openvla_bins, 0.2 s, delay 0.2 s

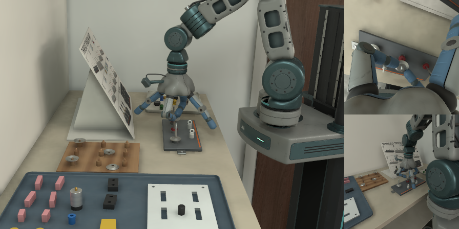R 8 26 1381, -4 95 32, 39 -28 88, 22, tips 0 -20 128, 127 0 135, 0 21 128, -121 0 140. Base. Camera 504, 4 -95 -32

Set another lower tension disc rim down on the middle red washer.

128 131 129 128 128 128 11 128 128 128 128 128 128 128 128 128 128 128 128 128 128 128
